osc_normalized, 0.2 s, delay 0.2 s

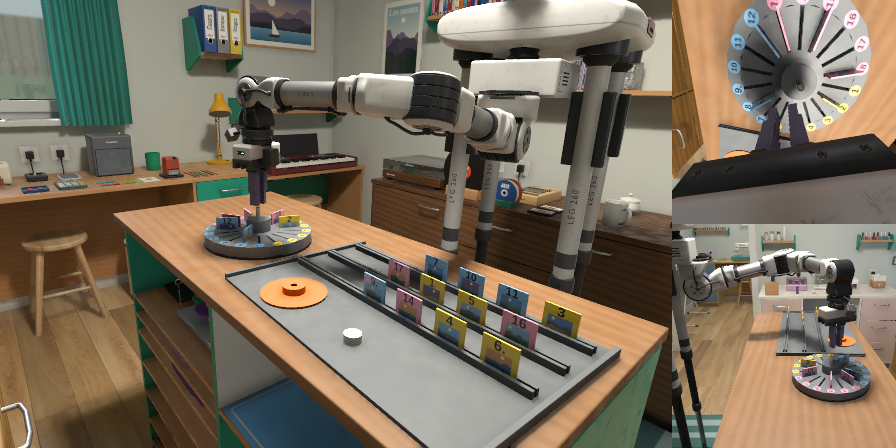R 682 -365 112, 1 -1 -100, -97 -24 0, 14. Base. Camera 1288 346 336, -74 -60 -29, -63 77 2

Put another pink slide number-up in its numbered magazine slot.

[-0.011, 0.292, -0.002, 0.006, 0.007, -0.110, 0.75, 0.000, 0.000, 0.000]
